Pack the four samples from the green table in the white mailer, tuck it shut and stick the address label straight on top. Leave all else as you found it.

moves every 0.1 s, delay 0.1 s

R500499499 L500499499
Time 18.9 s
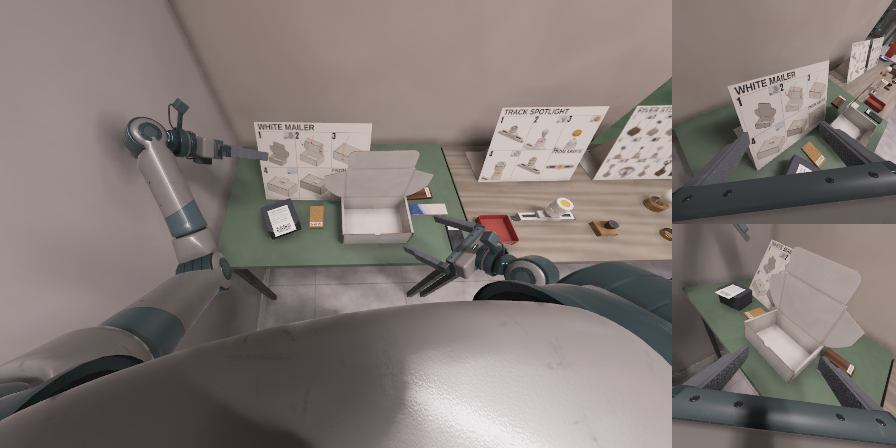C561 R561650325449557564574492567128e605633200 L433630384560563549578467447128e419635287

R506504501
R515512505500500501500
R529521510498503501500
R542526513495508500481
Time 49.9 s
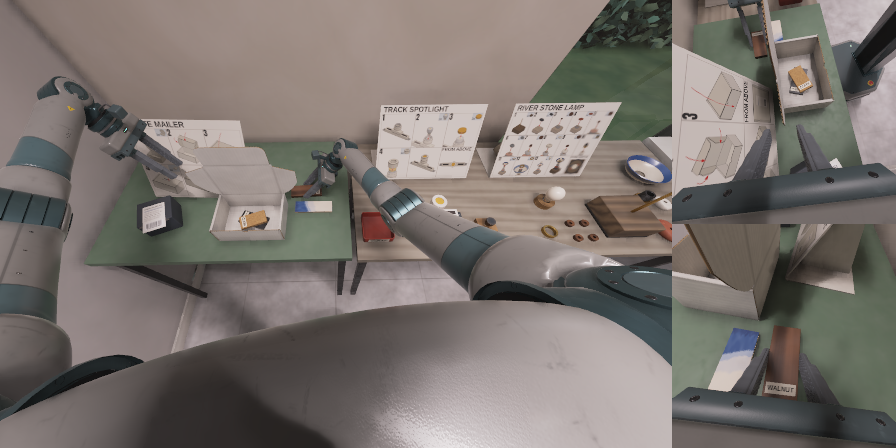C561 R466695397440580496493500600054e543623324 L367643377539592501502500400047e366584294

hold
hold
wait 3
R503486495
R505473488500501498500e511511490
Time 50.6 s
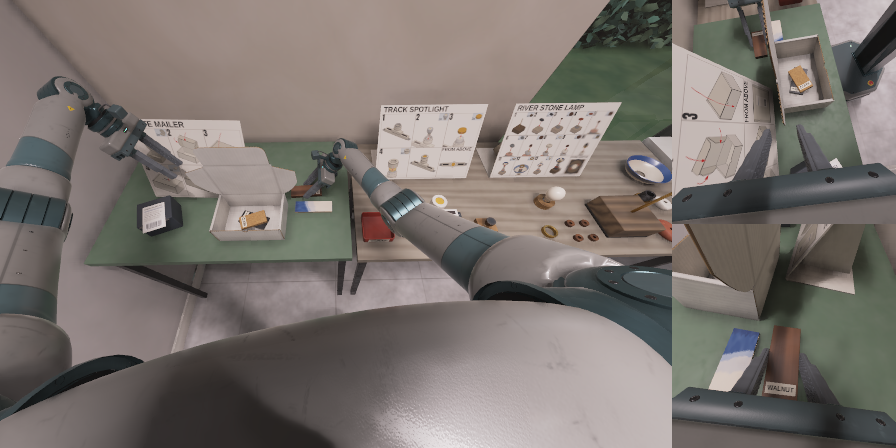C561 R466695396440580496493500600054e543623324 L367643377539592501502500400047e366584294

R509463477501502496500
R513462465500502494500
R516463455500503493500
R517466447499503492500e524522474
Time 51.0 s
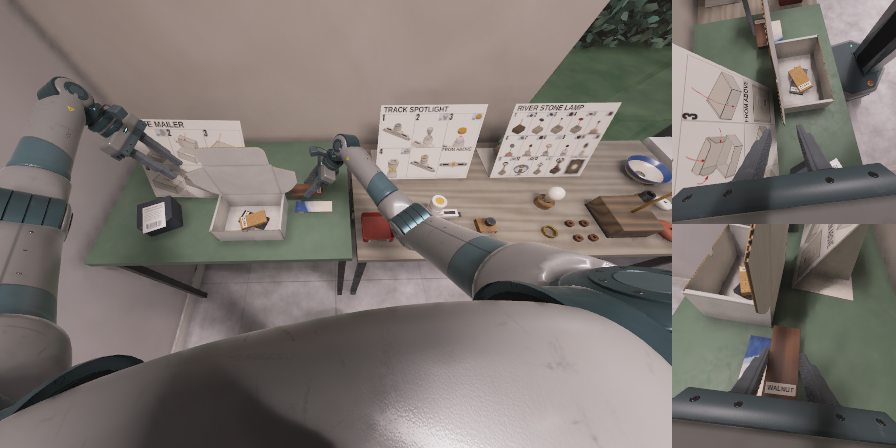C561 R469683388445583498496499600054e550630318 L367643377539592501502500400047e366584294

R514469442499505493500e519522472 L502499499
R508471439499506494500e512521471
R497473440499509498500e504521468
R484476441499511502500e494521464
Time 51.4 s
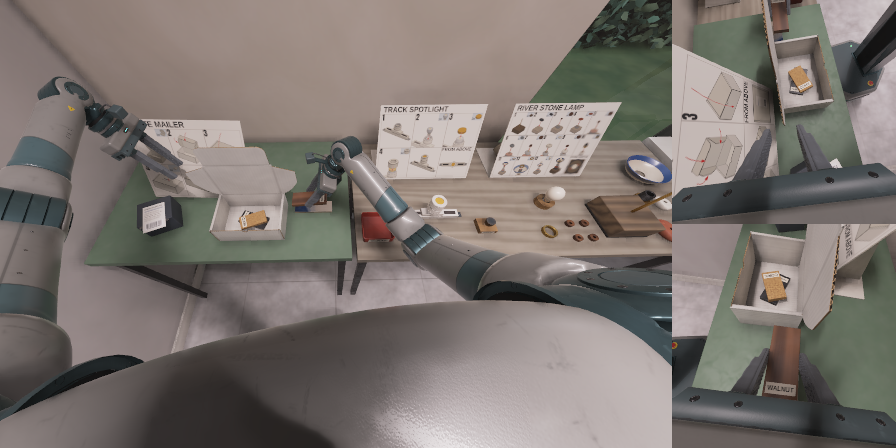C561 R473672369452587502503499600054e558638307 L367643378539592501502500400047e366584295

R468482451499511505500e481519466
R454488464500510507500e470514472
R443494480500507507500e460507483
R436498493501505507500e455499492
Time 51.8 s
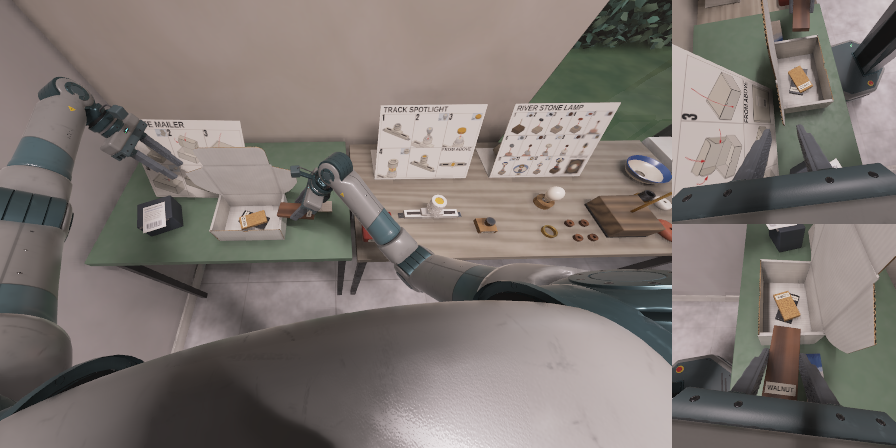C561 R461666353447585509516500599054e554645295 L367643378539592501502500400047e366584295

R434502503501503505500e453493501
R434503509501502504500e459485515
R435504513501500504500e466479526
R438505515e470474533
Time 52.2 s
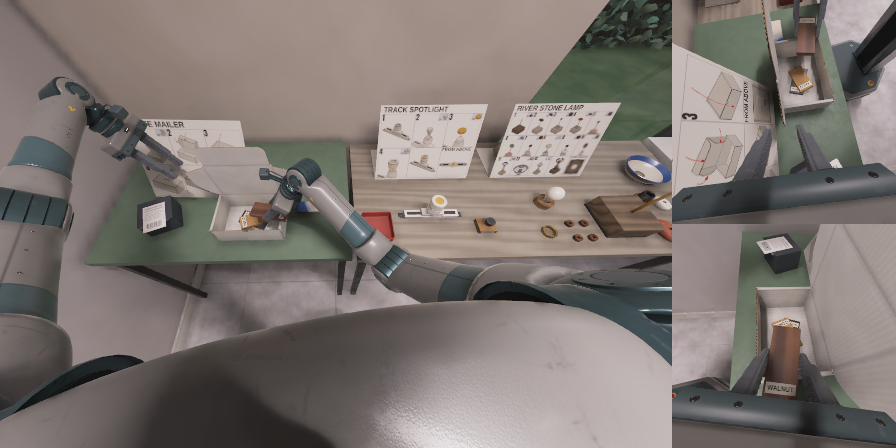C561 R437667354443582511520500598054e538644294 L367643378539592501502500400047e366584295

R446505514501499503500e474474531
R458504512e479476528
R474502508e487483519
R489500504e494490511
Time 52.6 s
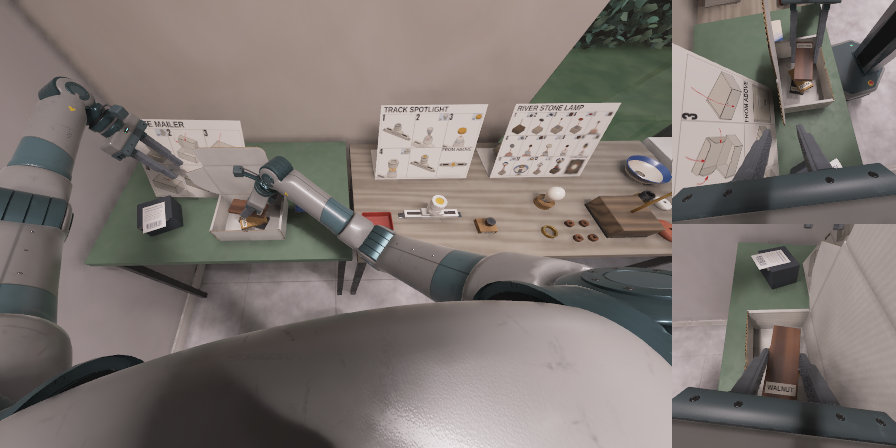C561 R419670358441580511519500598054e529635305 L368643378539592501503500400047e366584295

hold
hold
hold
R501510500
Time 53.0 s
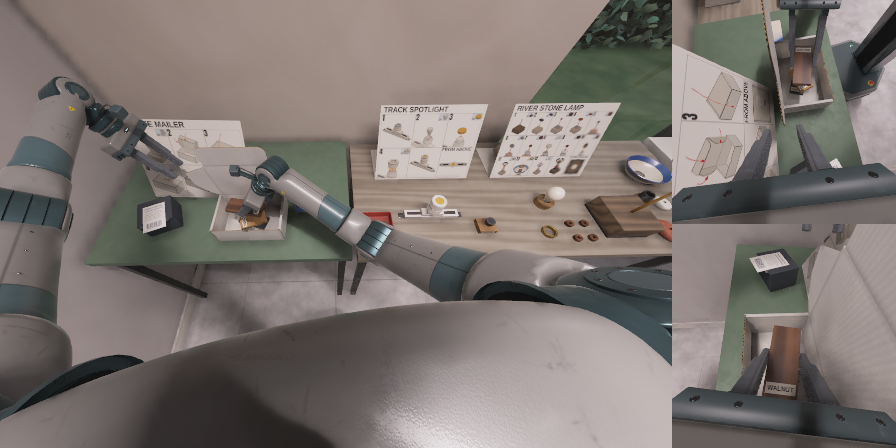C561 R417670359441580511519500598054e528633307 L367643378539592501502500400047e366584295

R501523500
R501535499
R501539499501500501500
R501535499
